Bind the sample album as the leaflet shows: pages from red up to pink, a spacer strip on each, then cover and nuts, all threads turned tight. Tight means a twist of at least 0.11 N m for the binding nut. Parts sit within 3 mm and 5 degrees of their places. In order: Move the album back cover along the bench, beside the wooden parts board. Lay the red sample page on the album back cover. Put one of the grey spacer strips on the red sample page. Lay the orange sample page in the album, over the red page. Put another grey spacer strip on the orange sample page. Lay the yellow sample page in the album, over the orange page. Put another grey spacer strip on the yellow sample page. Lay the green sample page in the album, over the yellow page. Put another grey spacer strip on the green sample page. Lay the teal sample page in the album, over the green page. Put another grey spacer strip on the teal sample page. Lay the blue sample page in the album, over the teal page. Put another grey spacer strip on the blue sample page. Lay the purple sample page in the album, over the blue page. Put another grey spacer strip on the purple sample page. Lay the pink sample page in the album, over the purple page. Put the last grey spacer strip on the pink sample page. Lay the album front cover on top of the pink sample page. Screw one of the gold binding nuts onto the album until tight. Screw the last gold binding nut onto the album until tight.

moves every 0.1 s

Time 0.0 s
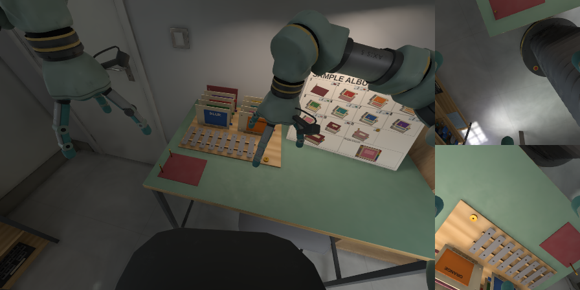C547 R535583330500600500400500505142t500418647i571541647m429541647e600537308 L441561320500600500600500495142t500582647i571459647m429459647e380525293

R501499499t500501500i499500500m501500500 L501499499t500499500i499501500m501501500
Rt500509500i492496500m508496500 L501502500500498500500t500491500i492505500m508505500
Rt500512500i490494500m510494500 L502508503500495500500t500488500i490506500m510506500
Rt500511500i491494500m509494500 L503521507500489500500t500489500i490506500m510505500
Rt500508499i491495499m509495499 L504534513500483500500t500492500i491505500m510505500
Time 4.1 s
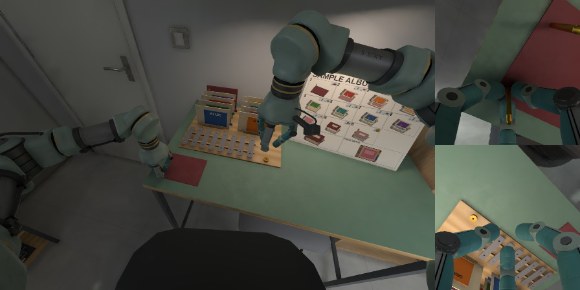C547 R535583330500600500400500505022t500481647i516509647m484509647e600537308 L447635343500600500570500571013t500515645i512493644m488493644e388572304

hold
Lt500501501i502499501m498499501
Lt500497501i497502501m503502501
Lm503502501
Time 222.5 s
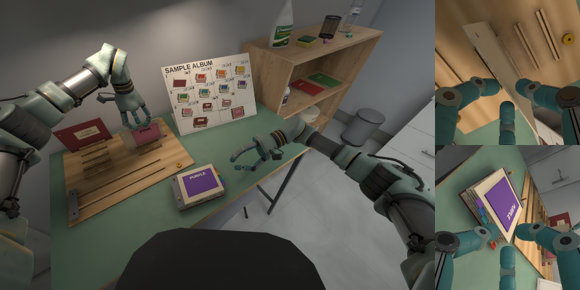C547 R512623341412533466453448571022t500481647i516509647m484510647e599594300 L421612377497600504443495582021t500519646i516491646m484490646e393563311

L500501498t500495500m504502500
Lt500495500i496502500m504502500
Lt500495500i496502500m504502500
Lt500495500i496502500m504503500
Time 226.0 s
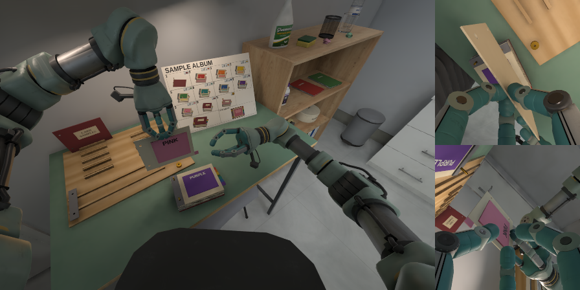C547 R496606340408500461510403476022t500481647i516509647m484510647e585604301 L460589337506599486458516589000t500508646i506496646m495496646e396550313

L530510471489504494500
L520507481492503496500
R500498498 L510502490
L504500495
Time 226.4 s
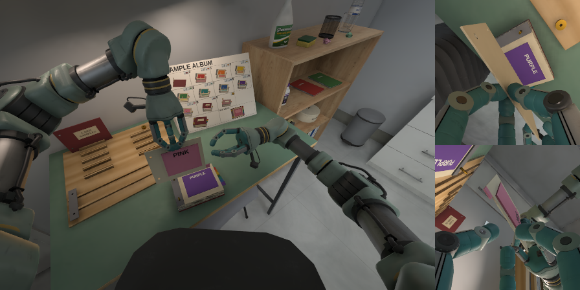C547 R496606340408500461510403477022t500481647i516509647m484510647e585604301 L467592331509597476462525589000t500508646i506496646m495496646e401556316

L500499497499500499500
L500499498
hold
Lt500482489i479513484m520512485
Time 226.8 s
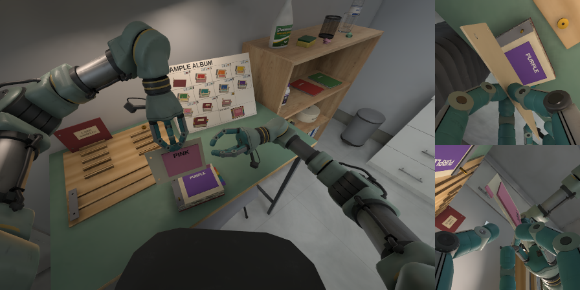C547 R496606340408500461510403477022t500481647i516509647m484510647e585605301 L467592330510596476462526589000t500508646i506496646m495496646e401556316

R497498497 Lt500480487i477514481m522513482
R493498495
R487497492 Lt499479487m523515481
R483498490500500499500 Li477514481
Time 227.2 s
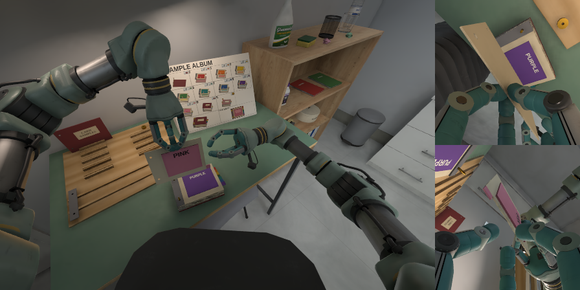C547 R493606339408500461510403477022t500481647i516509647m484510647e584605301 L467592330510596476462526589000t500508646i506496645m495496646e401556316

R480498489
R480498489
R480498490
R482498491
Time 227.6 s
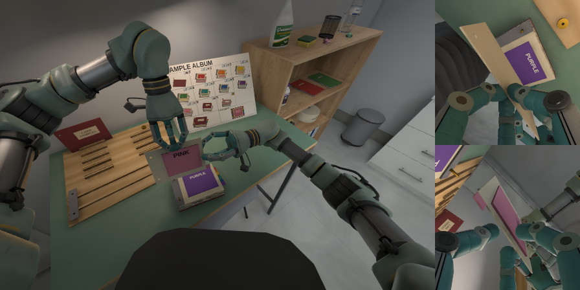C547 R486606335408501461509403477022t500481647i516509647m484510647e582607301 L467592331510596476462526589000t500508646i506496645m495496646e401556316

R486499493
R490499494t500504500i496498500m504497500
R495499496t500505500m505497500
Rt500505500i496497500
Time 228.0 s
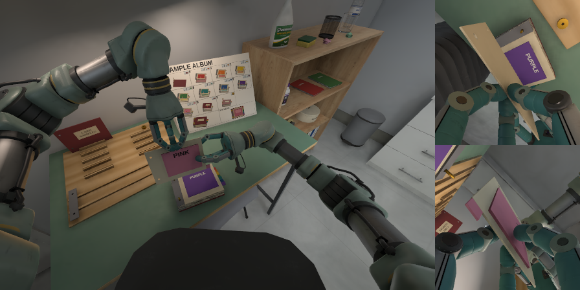C547 R482606334408501461509403477017t500484647i514508647m486508647e580608301 L467592331510596476462526589000t500508646i506496645m495496646e401556316

Rt500505500i496497500m505497500
Rt500505500i496497500m505497500
Rt500505500i495497500m505497500
Rt500501500i499500499m506497499
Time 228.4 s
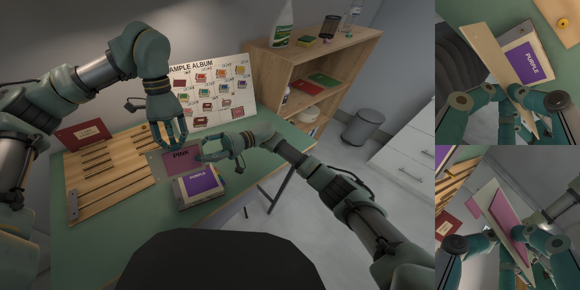C547 R482606334408501461509403477007t500489647i511506648m491505648e580608301 L467592331510596476462526589000t500508646i506496645m495496646e401556316

Rt500501499i497499498m503499498
Rt500509495i487493492m512494492 L500499499501500500500
Rt500517491i478487486m520489485
Rt500520487i472484479m526486479
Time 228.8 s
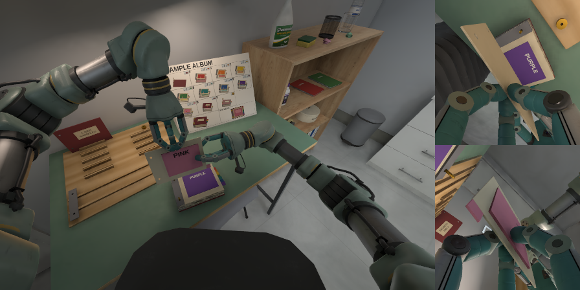C547 R482606334408501461509403477002t500492645i510506646m494502645e580608301 L467592331510597476462526589000t500508646i506496645m495496646e401556316

Rt500519488m524488481
Rt500518489m523488482
hold
Rm523489482 Lt500484491i482511487m518511487
Lt500495497i493504496m506504496
Lt500501500i501500500m499500500
Lt500502500i502499500m498499500
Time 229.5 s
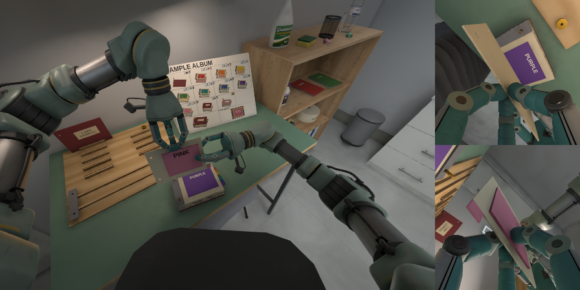C547 R482606334408501461509403477000t500493645i510506646m494502645e580608301 L467592331510597476462526589001t500510647i506495646m494495646e400556316

Lt500502500i503498500m497499500
Lt500503499i503498499m497498499
Lt500507499i506497500m493497500
Ri473483479m524490483
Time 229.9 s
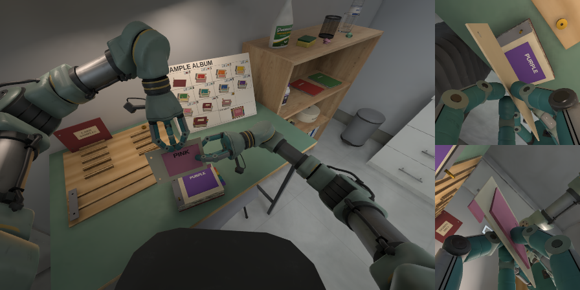C547 R482606334408501461509403477000t500493645i510506646m494502645e580608301 L467592331510597476462526589009t500514646i510493645m491493645e400556316

Lt500504500i505498501m494498501
Lt500501501i503499501
L501497499
L500490500
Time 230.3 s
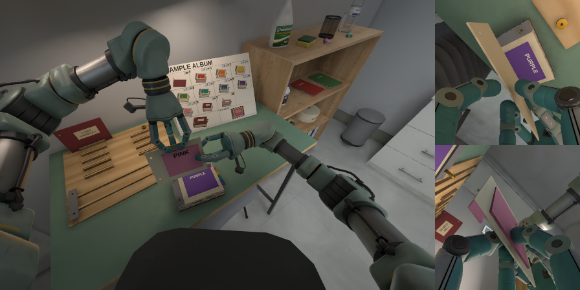C547 R482606334408501461509403477000t500493645i510506646m494502645e580608301 L467592331510597476462526589018t500518646i514491646m485492646e400556316

L499482502
L498477504
L498476505
R501500498497500499500m524492483 L499483503
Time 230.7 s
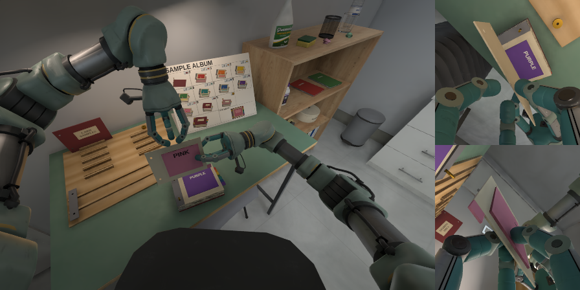C547 R482606334408501461509403477000t500493645i510506646m494502645e580608301 L466585332510597476462526589019t500518647i515491646m485491646e401551316

R503501498494501497500
R506504499488501493500
R509506499482502490500 L499499498500499500500t500504500i504498500m496498500
R511509499476502487500 L494502496499495501500t500512500i511494500m489493500
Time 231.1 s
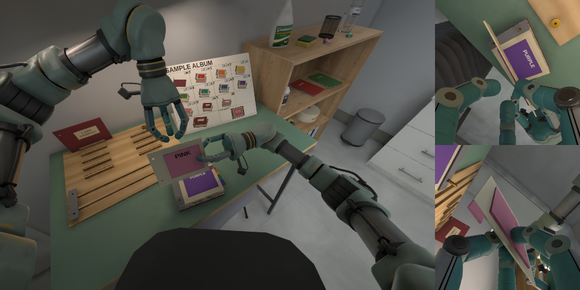C547 R484607334408503462502401489000t500493645i510506646m494502645e582608301 L466583333510597476462526589020t500518647i515491646m484491646e401549316

R513511499472503485500e510498497 L486506494499490503500t500512500i511494500e490511495
R513512499470503483500 L472513490498481505500
R514512499468504483500i474482478 L459520486497473507500
R514512499468504482500 L445527482497468508500
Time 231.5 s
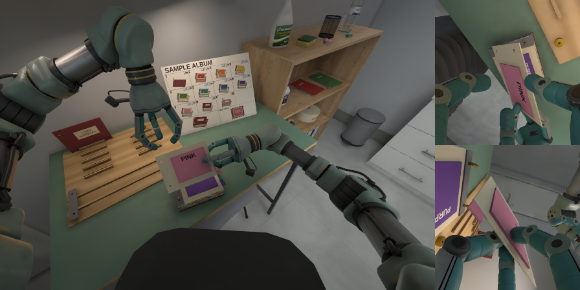C547 R488612334407508464483405524000t500493645i510506646m494502645e586606299 L457587330510597476444525579044t500530647i526485646m474485646e394554312

R513512498468503482500 L437531480497467508500m499500500
R513511499469503483500m524493484 L432533478497467508500
R513511499469503483500 L431533478496467508500
R513511499472503485500 L431534478496467509500
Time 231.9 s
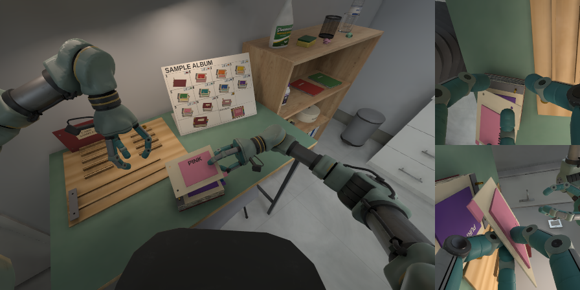C547 R493616334408513463468423555000t500493645i510506646m494502645e590603300 L438597324511597477418522554045t500530647i526485646m474485646e376562295

R512509499475502487500 L432533479496467509500
R509507499482502490500t500518489i473485480m523487481 L432534478497467509500
R506504499488501493500 L432534479498466509500
L434536478501466510500
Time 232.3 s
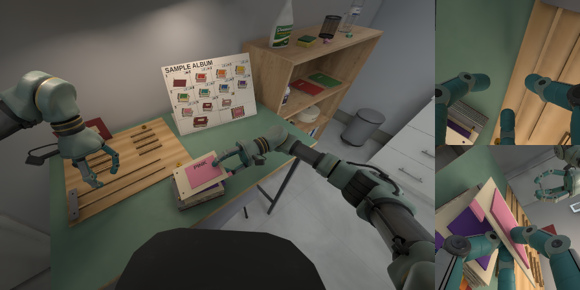C547 R496620335409517462459449575000t500493645i509506646m494502645e592601300 L410611316510597477401513510045t500530647i526485646m474485646e362566274

R502499498498500499500 L437537479505466511500
Ri474484480m524488481 L444538480510467511500
L453535483514468511500
R501499499 L467527487514473509500
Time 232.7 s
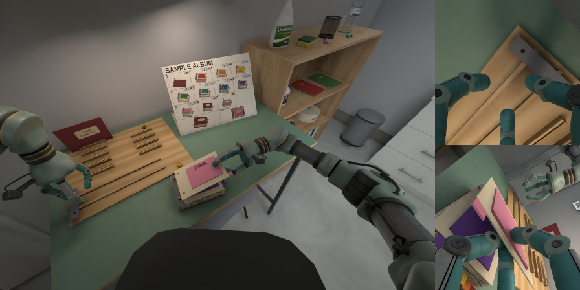C547 R497620335409518462458451576000t500493645i509506646m494501645e592601301 L390625310505599489405502470045t500530647i526485646m474485646e355562253

L480518491512480507500
L491509495507488503500
hold
hold
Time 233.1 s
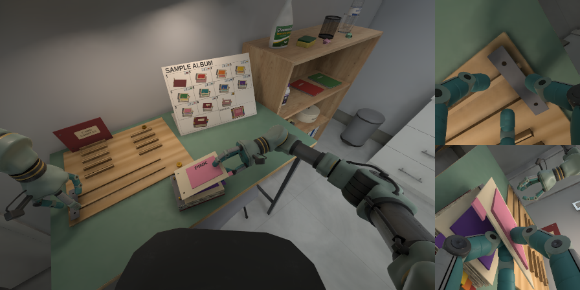C547 R497620335409517462458451576000t500493645i509506646m494501645e592601301 L384631308501600500412500453045t500530647i526485646m474485646e353557246

hold
hold
R499500498500500501500 L500501498500501501500
R497502497501500502500 L500504499
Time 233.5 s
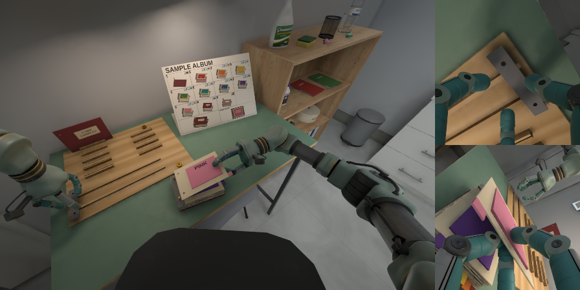C547 R497620335409517462458450576000t500493645i509506646m494501645e592601301 L384631308501600500412500453045t500530647i526485646m474485646e353557245

R494505495502500504500 L500509499
R491506495502500505500 L500511499500501500500
R492506495502500505500 L500511498
R493504496502500505500 L500509498501501500500
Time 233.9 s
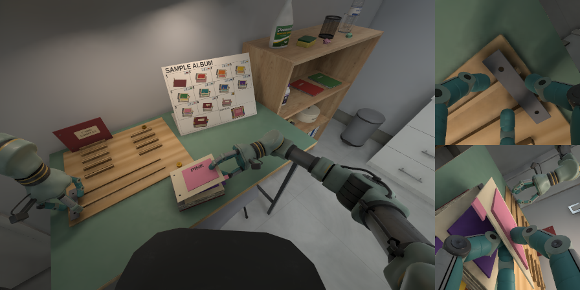C547 R493623333409513462461446575000t500493645i509506646m494501645e589604300 L383635308500600499411500454045t500530647i526485646m474485646e353558246

R497502497 L501508499
R499502498 L501507499
R501502498 L501505499
R501503499 L501503499
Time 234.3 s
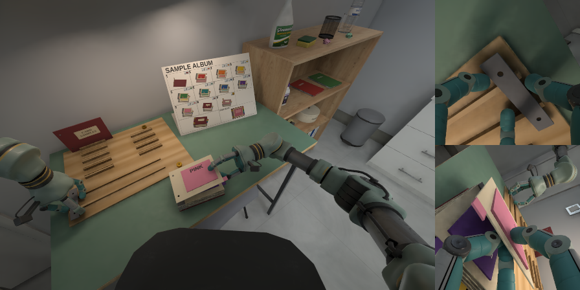C547 R493624333408512462462445574000t500493645i509506646m494501645e589606300 L383638308500600500411500454045t500530647i526485646m474485646e354559246

R501504498
R501504499
R501505498
R501504499
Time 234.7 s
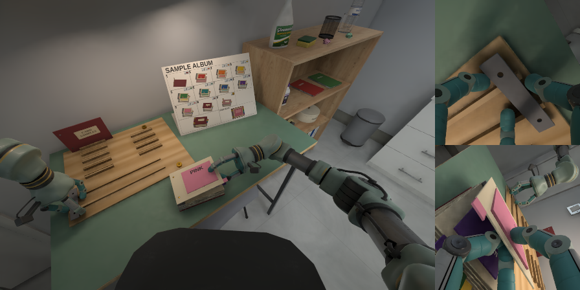C547 R493626333408512462462445574000t500493645i509506646m494501645e588606299 L383638308500600500411500454045t500530647i526485646m474485646e354559247

R501504499
R501502499
hold
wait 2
R501499499500500498500t500516490i477486483m521490484 Lt500495500i497502500m503502500
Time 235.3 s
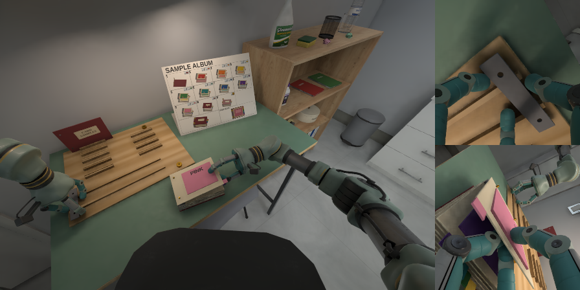C547 R493627333408512462462445574000t500493645i509506646m494501645e588607299 L383638308500600500411500454045t500530647i526485646m474485646e354559247

R501499499501500496500t500512493i481488487m517492488 Li496502500m504502500
R501499499503500493500t500510495i484490490m514494491 Lt500495500i496502500m504502500
R501500498504500491500t500508496i487491492m511495493 Lt500494500i496502500m504502500
R501500498505500489500t500506496i488492493m510496494 Li496502500m504502500
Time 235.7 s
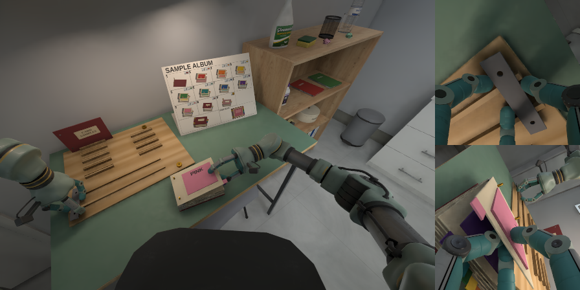C547 R493628333409517462459446573001t500492646i510506647m494502645e589604300 L383638308500600500411500454036t500525647i523487647m477487646e354559247

R501500498505501488500t500506497i490493494m509497495 Lt500500499i500501500m504503500
R501500499505500490500t500505497i491494495m508498496 Lt500501499i501500500m504503500
R501500498503500493500t500504498i493496496m506499497 Lm505504499
R500499499t500502499i497498499m502500499 Lt500494499i496503499m502502499
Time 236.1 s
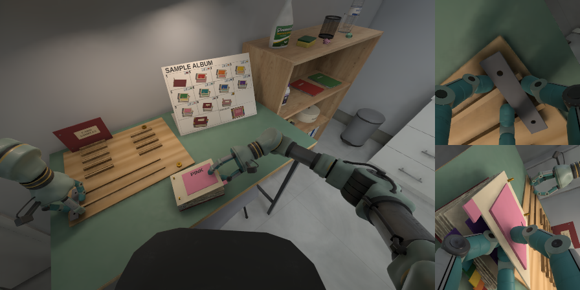C547 R493629333412532464452447570003t500491646i510506647m493501646e591600302 L383638308500600500411500454034t500526647i523487647m481488647e353559247

Rt500499500i501500500m499500500 Lt500491497i492505497m504503497
Rt500498500i502501500m499501500 Lt500492498
Rt500497500i503501500m498502500 Li495504498m504504498
Rt500496500i503502500m497503500 Li498504499
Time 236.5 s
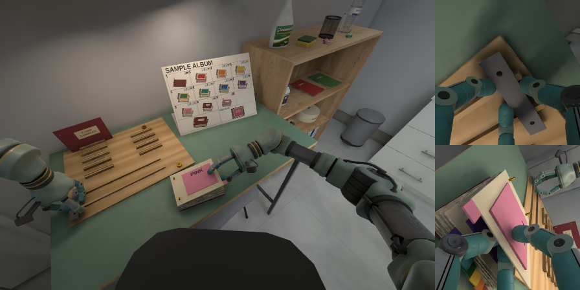C547 R493629333413533464451448570006t500489646i512507647m492502646e591600302 L383638308500600500411500454029t500524647i518488646m482488646e354559247

Ri503502500m497503500 Li499504499m502505499
Ri501501500
Li496503498m504504498
hold
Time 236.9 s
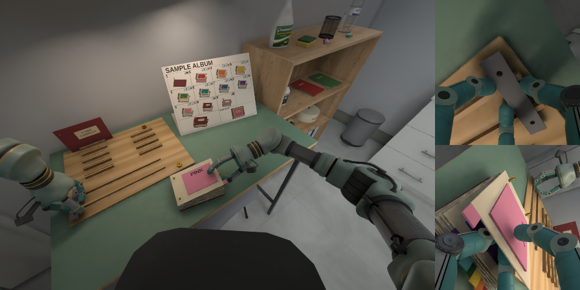C547 R493629333413533464451448570013t500485646i514509647m488504646e591600302 L383638308500600500411500454029t500524647i518488646m482488646e354559247

hold
hold
hold
R504499499
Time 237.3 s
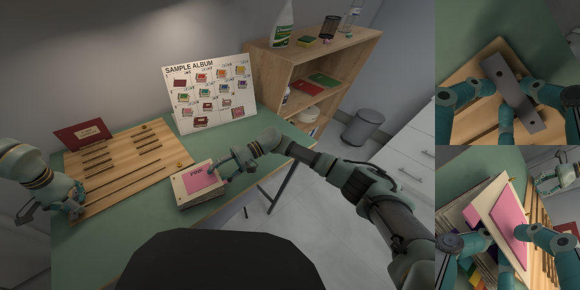C547 R493629333413533464451448570013t500485646i514509647m488504646e591600302 L383638308500600500411500454028t500524647i518488645m482488646e354559247

R507499501
R513499503
R517498506
R521498507
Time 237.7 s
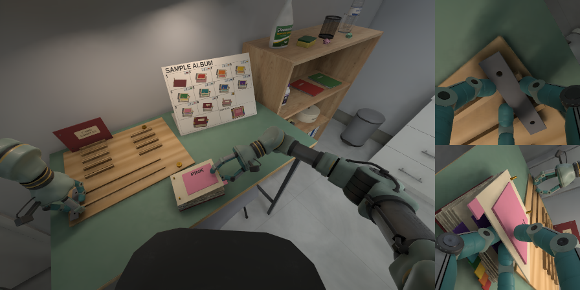C547 R496629334413533464451448570013t500485646i514509647m488505646e593599302 L383638308500600500411500454028t500524647i518488645m482488646e354559247

R523498508t500497500i502501500m496503500 L501497499
R525495508t500496500m496504500 L501493499
R525491509 L501488499
R526485509m498503501 L501484499
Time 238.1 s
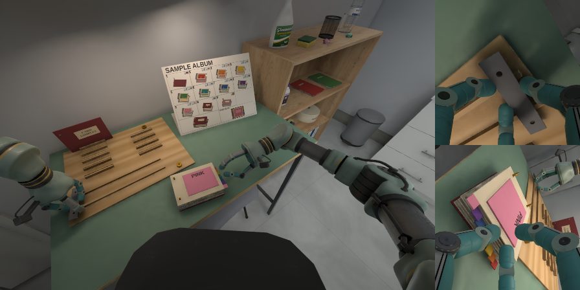C547 R503628337413533464452448570019t500483646i516509647m485507646e595596301 L383637308500600500411500454028t500524647i517487645m482488646e353559246

R525481509 L501483499500502500500
R521481507 L504485499500509500500i498504499
R515485504 L509487500500519500500
R508491502 L519485502500534500500
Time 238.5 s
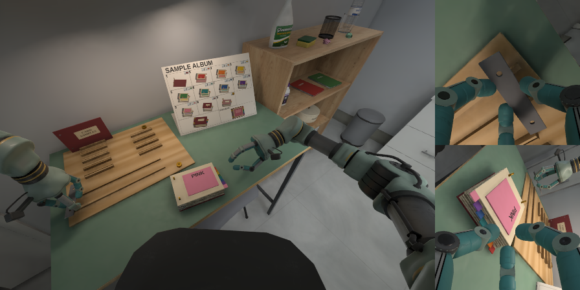C547 R512622341413533464452448570021t500482646i516510647m484509647e599592302 L384632308500600500407500463029t500524647i518488646m482488646e353558246

R504496500 L528480504500547500500
L537476506500556500500
L544477507500559500500
L549481508500560501500
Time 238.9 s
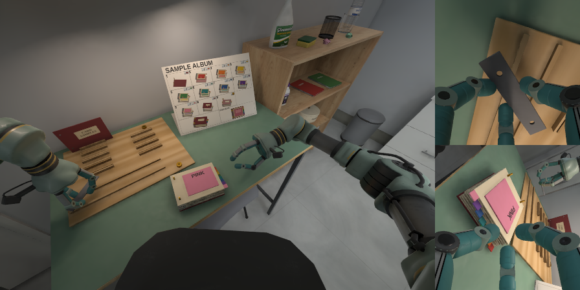C547 R513621341413533464452448570021t500482646i516510647m484509647e599591302 L396625310500600500403500524029t500524647i518488646m483488646e355562253

L552487508500560501500
L553493508500560500500e518519549
L554497508500560500500e521513551
L555498508500560500500e525510553
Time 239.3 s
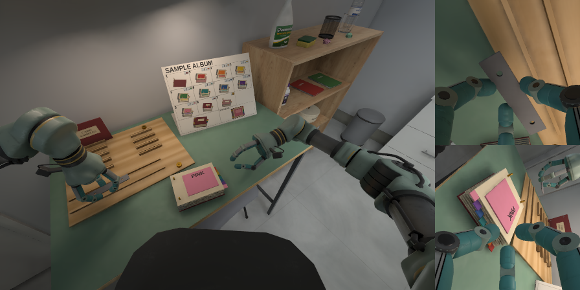C547 R512622341413533464451448570021t500482646i516510647m484509647e599591302 L414622314500600500443500582029t500524647i518488646m483488646e360569269

L556499508500559500500
L556499509500559500500
L555499509500559500500
L555499509500560500500
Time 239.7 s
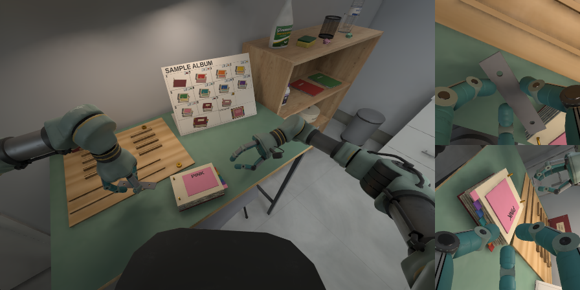C547 R512622341413533464451448570021t500482646i516510647m484509647e599592301 L433622317500600500512500599029t500524647i518488646m483488646e370571287

L554500508500560499500
L550501507500560499500
L543501506500557499500
L532501505500547500500
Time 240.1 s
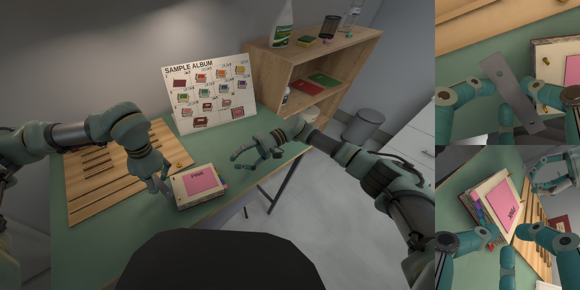C547 R512622341413533464451448570021t500482646i516510647m484509647e599592301 L449623320500600500569500572029t500524647i518488646m483488646e383569302

L522500503500535500500
L511500500500519500500
L504499499501508499500
L501499499501502499500
